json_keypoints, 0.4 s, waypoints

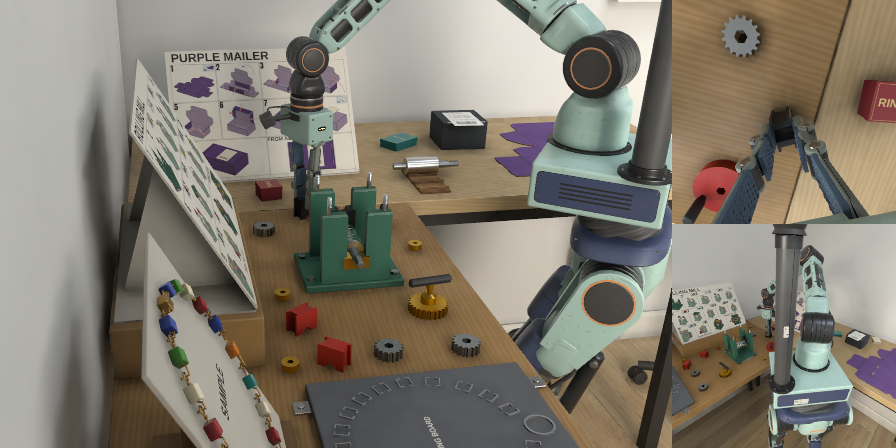R 541 139 45, 0 0 -100, 90 -43 0, 23. Base. Camera -116 1446 633, 37 -83 -41, -91 -42 3
{"arm": {"points": [540.3, 139.2, 164.5, 521.1, 148.5, 44.5, 560.0, 129.9, 44.6]}, "base": [0.0, 0.0, 0.000]}

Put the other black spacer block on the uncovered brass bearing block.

{"arm": {"points": [515.5, 166.3, 272.6, 506.8, 171.1, 152.6, 524.2, 159.9, 152.7]}, "base": [-0.3, 0.1, 0.000]}
